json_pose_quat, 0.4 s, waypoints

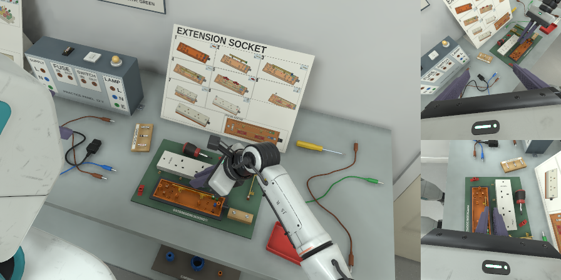R 487 -111 61, 8 58 -81, 99 -14 0, 14. L 413 204 266, 52 -39 -76, -61 -80 0, 128. Camera 51 -293 821, 59 21 -78, 36 -93 3
{"right": {"position": [0.487, -0.111, 0.061], "rotation": [0.203, -0.718, -0.624, -0.232], "gripper": 0.014}, "left": {"position": [0.413, 0.204, 0.266], "rotation": [0.108, 0.890, -0.301, 0.326], "gripper": 0.128}}

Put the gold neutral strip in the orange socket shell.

{"right": {"position": [0.516, -0.139, 0.070], "rotation": [0.143, -0.845, -0.438, -0.273]}}
